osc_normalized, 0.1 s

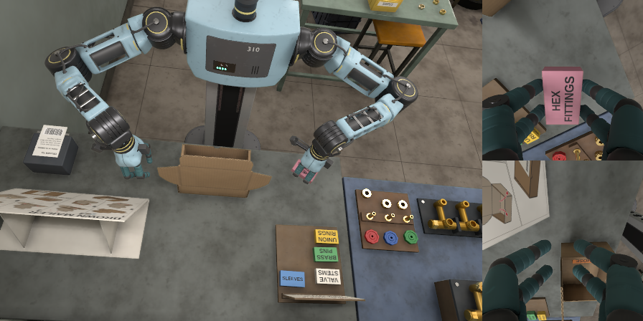R 431 -250 185, -2 18 -98, -100 0 2, 26, tips 18 -21 131, 19 21 131, -19 21 131, -19 -21 131. L 372 248 135, -3 0 -100, -84 53 3, 39, tips 19 27 131, 19 -28 131, -19 -28 131, -19 28 131. Base. Camera 832 -49 1062, -45 9 -89, -4 99 12

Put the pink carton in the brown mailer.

[0.000, 0.000, 0.000, 0.000, 0.000, 0.000, 0.53, 0.000, 0.000, 0.000, 0.000, 0.000, 0.000, 0.000, 0.000, 0.000, 0.000, 0.000, 0.000, -0.029, -0.143, -0.001, 0.001, -0.002, -0.161, 0.56, 0.000, 0.000, 0.000, 0.000, 0.000, 0.000, 0.000, 0.000, 0.000, 0.000, 0.000, 0.000, 0.000, 0.000, 0.000]
